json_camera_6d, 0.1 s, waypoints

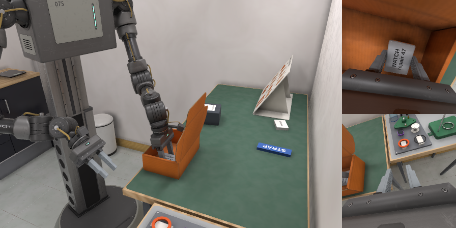R -203 183 846, 74 66 -10, -46 40 -79, 34. L -13 182 1070, 21 91 34, -42 40 -81, 58. Base. Camera 1476, -3 -90 -43
{"right": {"position": [-0.203, 0.183, 0.846], "rotation": [0.489, -0.633, -0.600, -0.460, 0.397, -0.794], "gripper": 0.034}, "left": {"position": [-0.013, 0.182, 1.070], "rotation": [0.881, -0.029, -0.473, -0.422, 0.404, -0.811], "gripper": 0.058}, "base": [0.000, 0.000, 0.000]}

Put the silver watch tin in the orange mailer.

{"right": {"position": [-0.204, 0.183, 0.846], "rotation": [0.489, -0.633, -0.600, -0.460, 0.397, -0.794], "gripper": 0.034}, "left": {"position": [-0.013, 0.192, 1.075], "rotation": [0.881, -0.031, -0.473, -0.422, 0.401, -0.813], "gripper": 0.067}, "base": [0.000, 0.000, -0.001]}
